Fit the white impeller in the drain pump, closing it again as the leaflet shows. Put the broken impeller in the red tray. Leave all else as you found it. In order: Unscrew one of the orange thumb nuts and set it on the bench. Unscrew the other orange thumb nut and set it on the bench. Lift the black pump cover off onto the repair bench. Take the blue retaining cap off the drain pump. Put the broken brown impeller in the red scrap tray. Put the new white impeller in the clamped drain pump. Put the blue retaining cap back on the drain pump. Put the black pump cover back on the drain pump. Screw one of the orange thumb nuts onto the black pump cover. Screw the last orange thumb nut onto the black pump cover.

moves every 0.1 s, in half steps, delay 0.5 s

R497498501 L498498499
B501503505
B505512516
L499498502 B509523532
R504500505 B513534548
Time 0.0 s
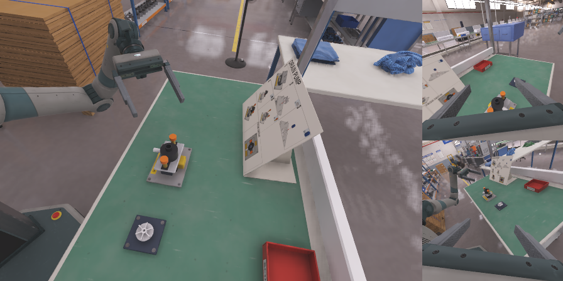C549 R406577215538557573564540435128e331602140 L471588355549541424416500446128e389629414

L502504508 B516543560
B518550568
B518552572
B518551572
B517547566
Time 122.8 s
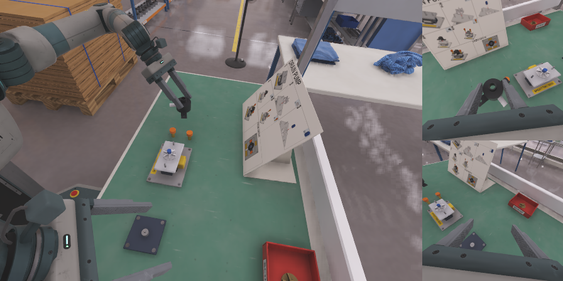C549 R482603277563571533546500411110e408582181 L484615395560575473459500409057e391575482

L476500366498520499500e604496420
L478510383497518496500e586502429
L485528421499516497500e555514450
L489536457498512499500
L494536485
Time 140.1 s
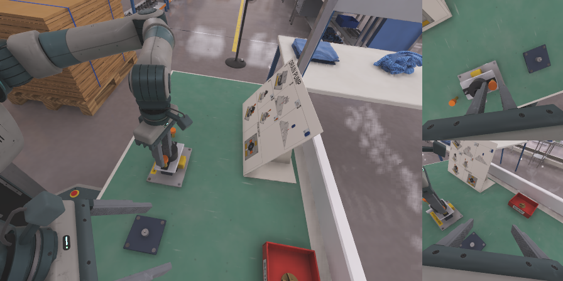C549 R481603277563571533546500411110e409583181 L473623336500600500472500404032e455559419

L500498500500416500500
L499498502500448500500
L497498501500476500500
L497498501500490500500
hold
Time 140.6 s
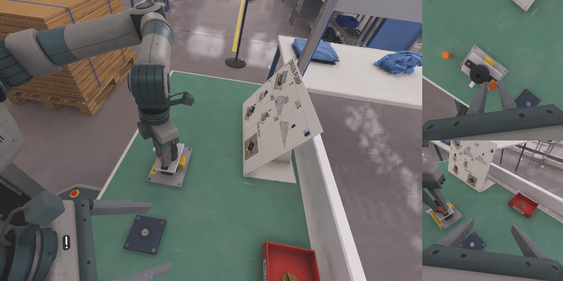C549 R481603277563571533546500411110e409583181 L473623336500600500568500426032e455555419

L497498501500500500488
hold
hold
L497498501500500500493
hold
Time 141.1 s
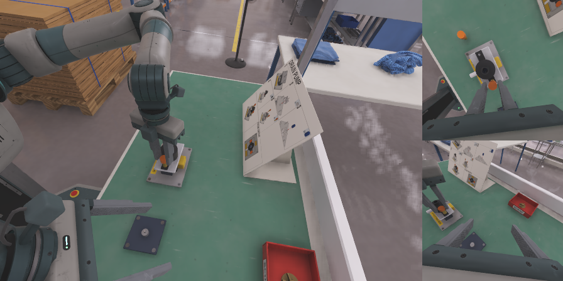C549 R481603277563571533546500411110e409583181 L473623336500600500591500458032e454554419

hold
L497498501500532500500
L497498501500568500500e503506495
L497498501500606500500
L497498501500628500500
L499498502500640500500
L499498502500646500500
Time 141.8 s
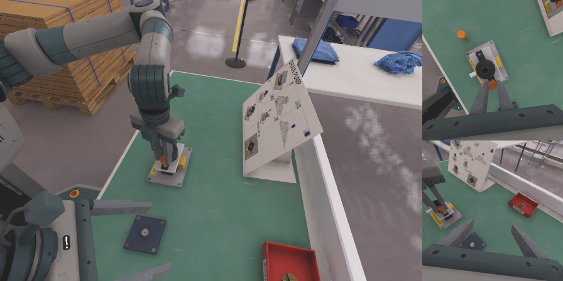C549 R481603277563571533546500411110e409583181 L473623336500600500591500458024e454554419

L499498502500648500500e505516496
L499498502500648500500
L497498501500648500500
L498498499500648500500
L498498499500648500500
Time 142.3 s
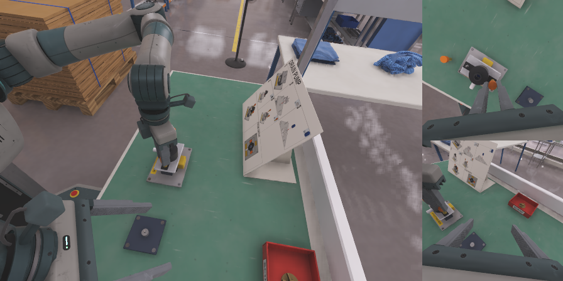C549 R481603277563571533546500411110e409583181 L473623336500600500544500410024e455556419

L498498499500648500500e505518496
L498498499498650499500
L498498499498650499500
L497498501500650500500
L497498501500648500500e503516499
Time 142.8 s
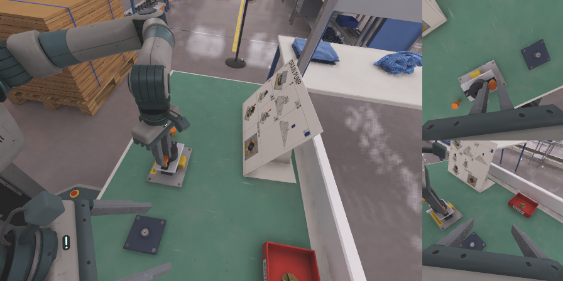C549 R481603277563571533546500411110e409583181 L473623336500600500445500416024e456560419

L498498499500648500500
L498498499500648500500
L497498501500648500500
L497498501500648500500e502516501
L497498501500648500500
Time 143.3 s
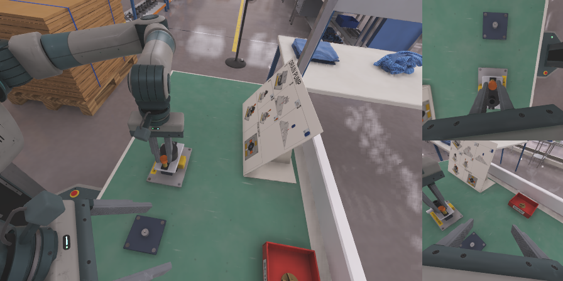C549 R481603277563571533546500411110e409583181 L473623336500600500400500506024e456564419

L497500501500648500500
L497500501500650500500e503514495
L497500501500648500500
L497500501500636500500
L497498501500616500500
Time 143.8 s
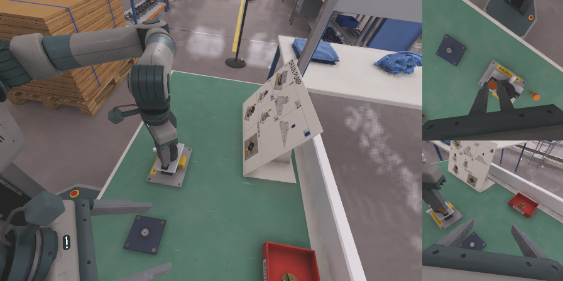C549 R481603277563571533546500411110e409583181 L473623336500600500455500589024e457567419

L497498501500584500500
L497498501500552500510
L497498501500526500508
hold
hold
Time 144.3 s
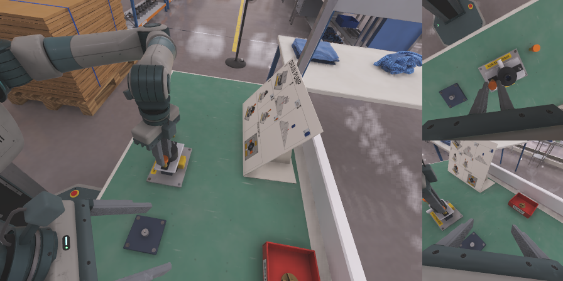C549 R481603277563571533546500411110e409583181 L473623336500600500553500585024e457569418

hold
hold
L499500502500466500500
L499500502500432500500e499492502
L499500502500394500500
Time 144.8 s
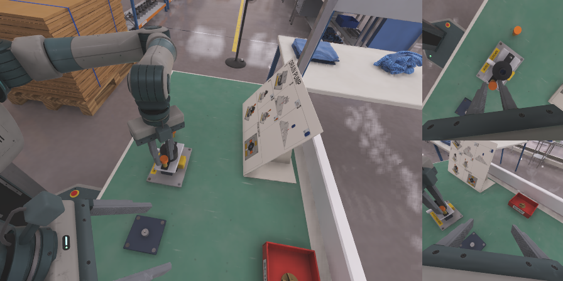C549 R481603277563571533546500411110e409583181 L473623336500600500582500557032e457570418

L499498502500372500500
L497498501500358500500
L498498499500354500500
L498498499500352500500e499484497
L497498501500352500500
L497498501498352499500
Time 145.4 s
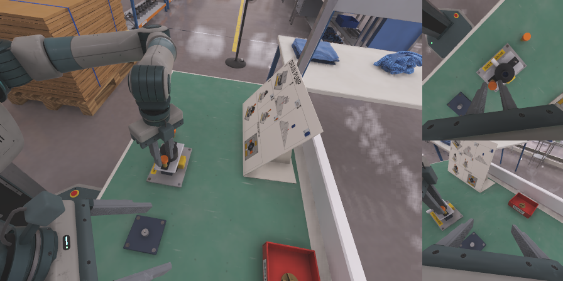C549 R481603277563571533546500411110e409583181 L473624336500600500562500579032e457569418

L497498501498352499500
L499498502498352499500
L499498502500352500500e499486497
L497498501500350500500
L497498501500350500500
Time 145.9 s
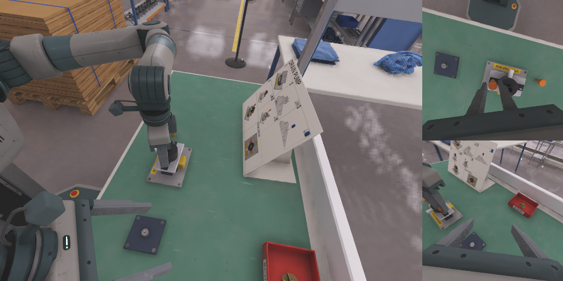C549 R481603277563571533546500411110e409583181 L473624336500600500466500594032e457567418

L497498501500352500500
L498498499498352499500e497484501
L498498499498352499500
L497498501500352500500
L497498501500352500500
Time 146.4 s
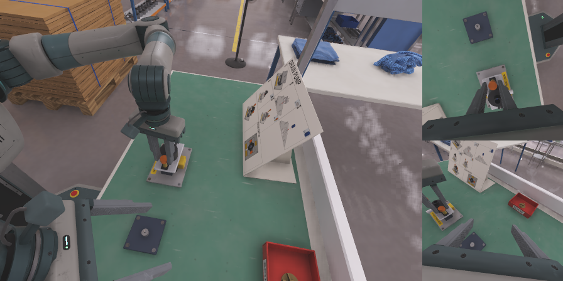C549 R481603277563571533546500411110e409583181 L473624336500600500402500518032e456564419

L499498502500352500500
L499498502500352500500e497480496
L499498502500352500500
L497498501500350500500
L498498499500354500500
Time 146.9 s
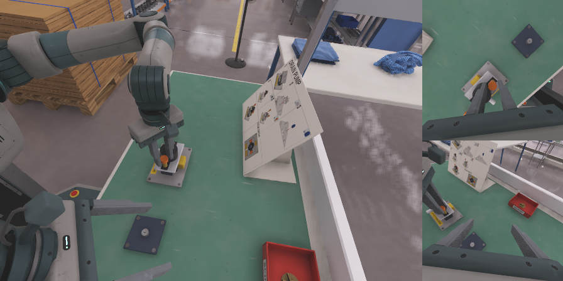C549 R481603277563571533546500411110e409583181 L473624336500600500435500424032e456561419

L497498501500364500500
L497498501500384500500
L497498501500416500500
L499498502500448500500
hold
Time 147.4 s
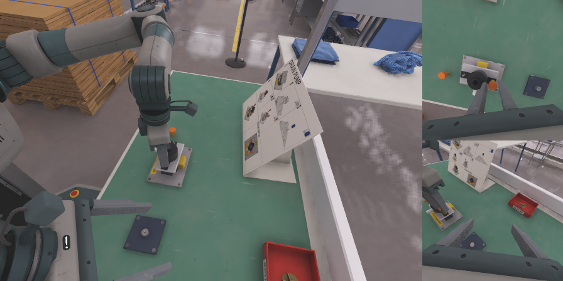C549 R481603277563571533546500411110e409583181 L473623336500600500534500406032e455557419

L499498502500490500500
hold
L497498501500500500488
hold
hold
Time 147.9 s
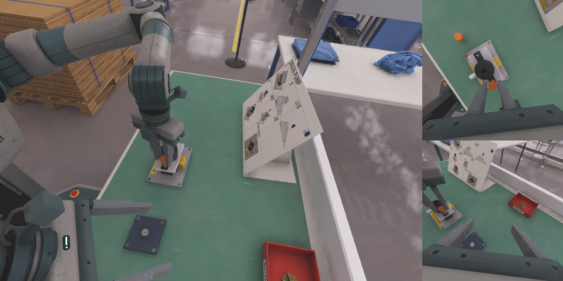C549 R481603277563571533546500411110e409583181 L473624336500600500589500454032e454555419

L498498499500500500493
hold
L498498499500500500504
hold
hold
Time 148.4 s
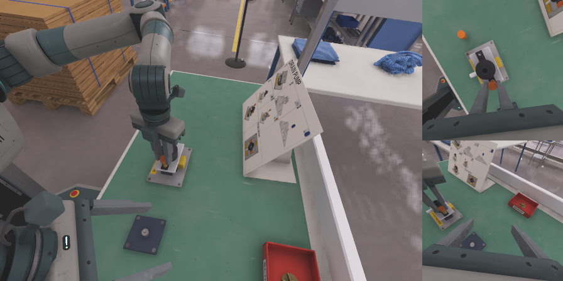C549 R481603277563571533546500411110e409583181 L473623336500600500591500458024e454554419

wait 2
L497498501500532500500e501500498
L497498501500568500500
L497498501500606500500
L497498501500628500500
L497498501500640500500
L497498501500646500500e504520500
L497498501500648500500
L497498501500648500500
L497498501500648500500
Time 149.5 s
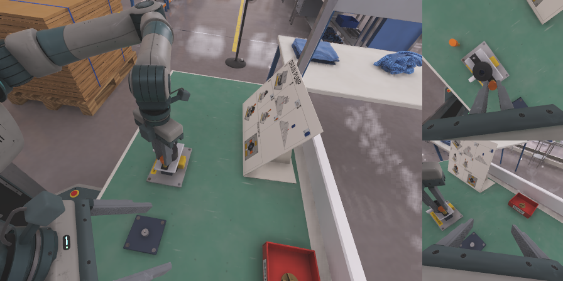C549 R481603277563571533546500411110e409583181 L473624336500600500575500434024e455555419

L497498501500648500500e504516497
L497498501500648500500
L497498501500648500500
L497498501500650500500
L497498501500650500500
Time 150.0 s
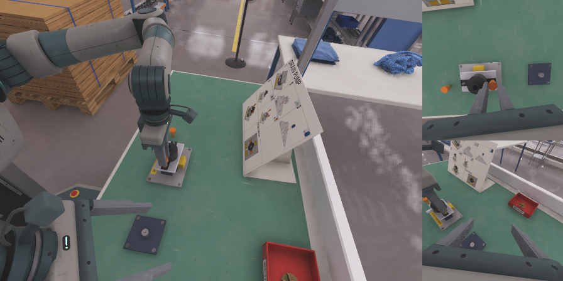C549 R481603277563571533546500411110e409583181 L473624336500600500484500401024e455559419

L499498502500650500500e503516499
L499498502500648500500
L499498502500648500500
L499498502500648500500
L499498502500648500500e503514495
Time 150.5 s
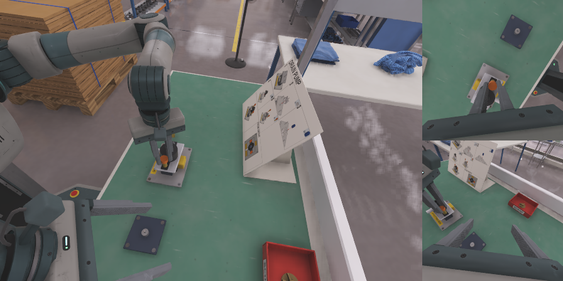C549 R481603277563571533546500411110e409583181 L473624336500600500407500464024e456562419

L499498502500648500500
L499498502500648500500
L499498502500648500500
L499498502500648500500e503512495
L499498502500646500500
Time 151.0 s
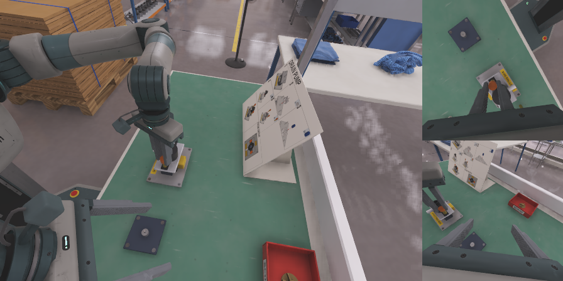C549 R481603277563571533546500411110e409583181 L473624336500600500423500563024e457566419

L500498500500636500500
L500498500500618500500
L500498500500584500500
L500498500500552500510
L500498500500526500508
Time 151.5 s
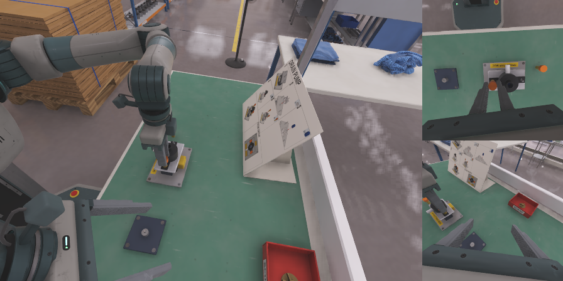C549 R481603277563571533546500411110e409583181 L473624336500600500516500599024e457569419

hold
hold
hold
hold
L497498501500466500500
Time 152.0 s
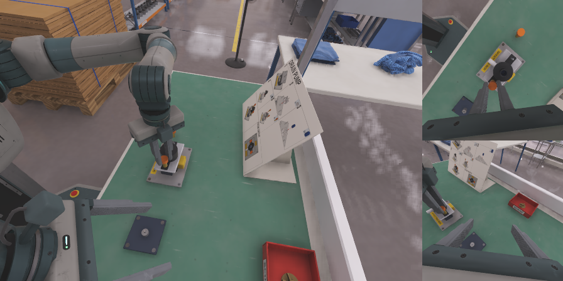C549 R481603277563571533546500411110e409583181 L473624336500600500579500561032e457571418

L497498501500432500500e499492502
L497498501500394500500
L496498503501372498500
L496500503500358500500
L497500501500354500500e498488503
L497498501500352500500
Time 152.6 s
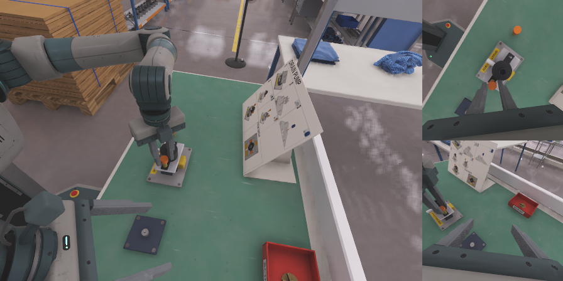C549 R481603277563571533546500411110e409583181 L473624336500600500580500560032e457571418

L498498499500352500500
L497498501500352500500
L497498501500352500500
L497498501500352500500e498484499
L497498501500350500500
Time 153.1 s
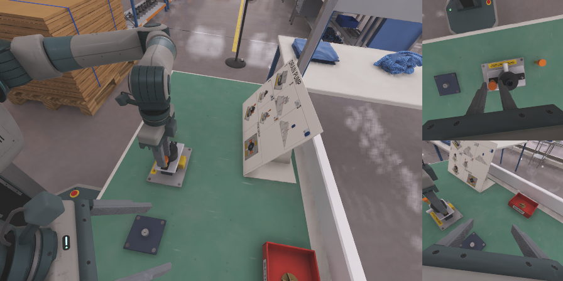C549 R481603277563571533546500411110e409583181 L473624336500600500507500600032e457568419

L500498500498350499500
L499498502500352500500
L499498502500352500500
L497498501500352500500
L498498499501352498500e498482499
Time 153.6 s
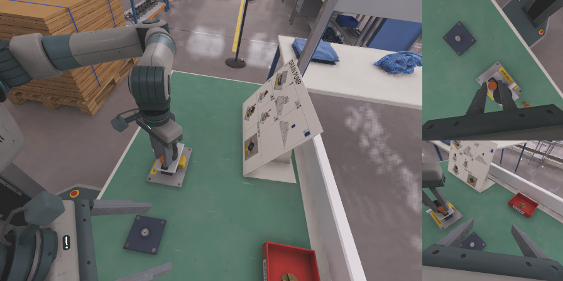C549 R481603277563571533546500411110e409583181 L473624336500600500417500556032e457566419

L497498501501352498500
L497498501500352500500
L497498501500352500500
L499498502500350500500e497480496
L499498502500350500500
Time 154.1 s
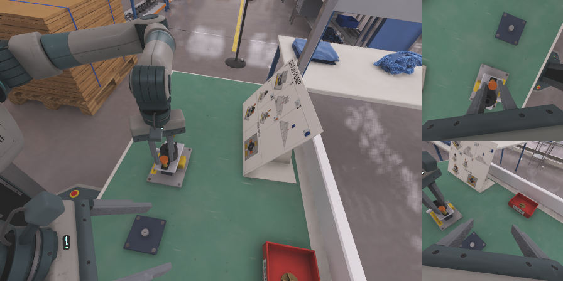C549 R481603277563571533546500411110e409583181 L473624336500600500410500456032e456563419

L498498499500352500500
L498498499500354500500
L497498501500366500500
L497498501500384500500
L497498501500416500500
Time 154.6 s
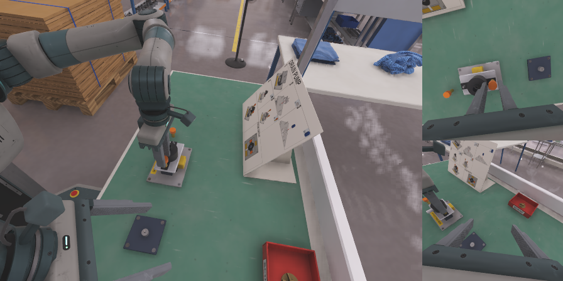C549 R481603277563571533546500411110e409583181 L473624336500600500493500400032e455559419

L499498502501448498500
L499498502501474498500
hold
hold
L497498501500500500488
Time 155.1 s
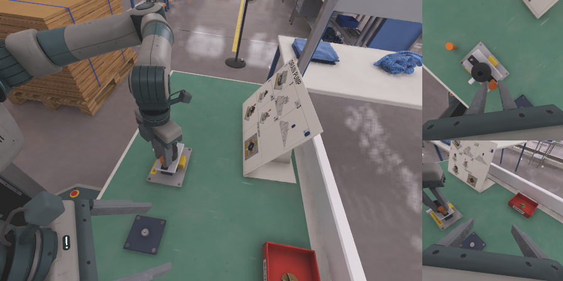C549 R481603277563571533546500411110e409583181 L473624336500600500579500439032e455555419

hold
hold
L497498501500500500493
hold
hold
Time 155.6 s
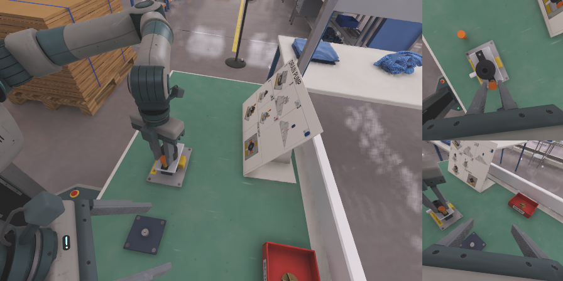C549 R481603277563571533546500411110e409583181 L473624336501600500591500459032e455555419

L497498501500534500500e501502498
L497498501500568500500
L497498501500606500500
L497498501500628500500
L497498501500640500500
L497498501500646500500e504520500
L497498501500648500500
L497498501500648500500
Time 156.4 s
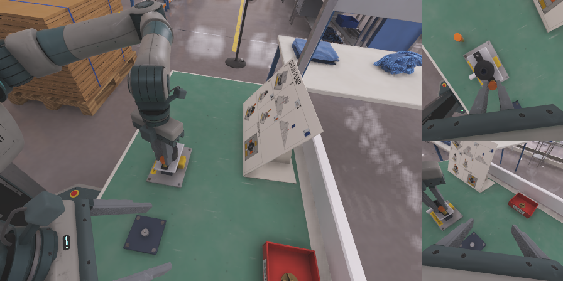C549 R481603277563571533546500411110e409583181 L473624336501600500584500446024e455555419

L497498501500648500500
L497500501500648500500e504516497
L497500501500648500500
L497500501501650498500
L497500501501650498500
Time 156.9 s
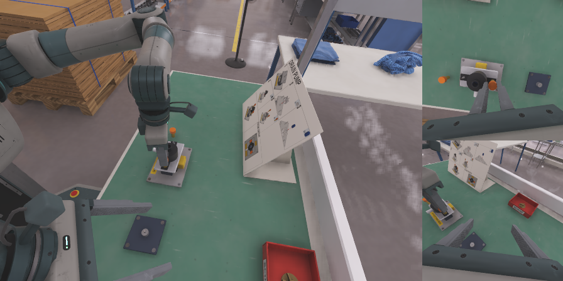C549 R481603277563571533546500411110e409583181 L473624336501600500505500400024e455559419

L497500501501650498500
L497500501501648498500
L497500501500648500500e503512495
L497500501500648500500
L497500501500648500500
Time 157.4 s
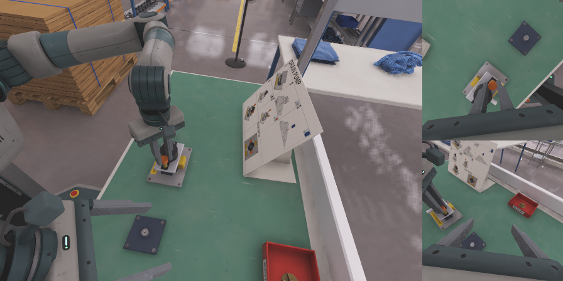C549 R481603277563571533546500411110e409583181 L473624336500600500416500446024e456562419

L499500502501648498500
L499500502501648498500
L499500502501650498500
L499500502500650500500e503512495
L499500502500648500500
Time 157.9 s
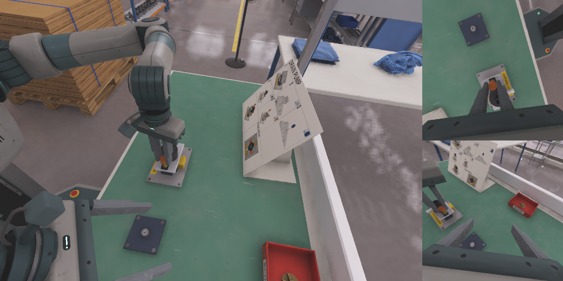C549 R481603277563571533546500411110e409583181 L473624336500600500411500546024e456565419

L497500501500646500500
L497500501500634500500
L497500501500618500500
L497500501500584500500
L497500501500552500510
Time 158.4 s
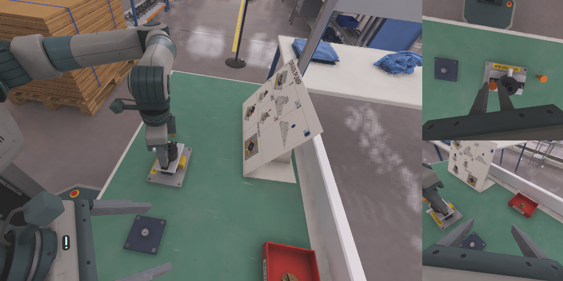C549 R481603277563571533546500411110e409583181 L473624336500600500495500600024e457568419

L497500501500524500508
hold
hold
hold
hold
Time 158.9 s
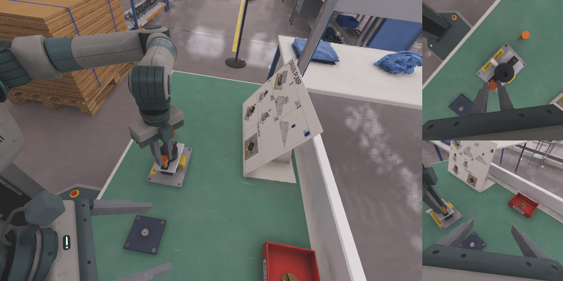C549 R481603277563571533546500411110e409583181 L473624336500600500575500566024e457570418

hold
L500496500500468500500e500494500
L500496500500434500500
L500496500500396500500
L499498502500374500500
L499498502500360500500e498488503
L497498501500354500500
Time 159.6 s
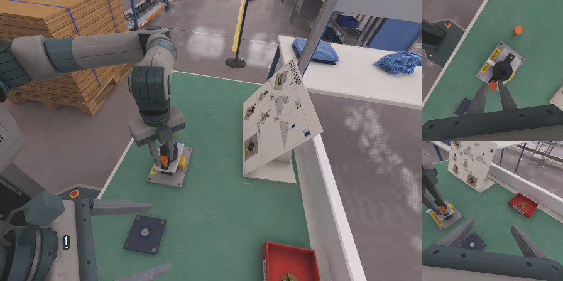C549 R481603277563571533546500411110e409583181 L473624336500600500581500558032e457571418

L497498501500352500500
L497498501500352500500
L497498501500352500500e499486497
L497498501500352500500
L497498501498352499500
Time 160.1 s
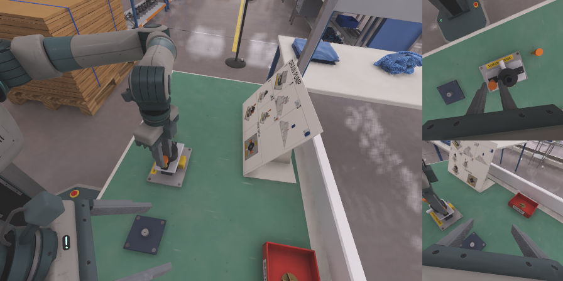C549 R481603277563571533546500411110e409583181 L473624336500600500528500596032e457569419

L498498499498350499500
L500498500498350499500
L499498502500352500500e498484499
L499498502500352500500
L497498501500352500500
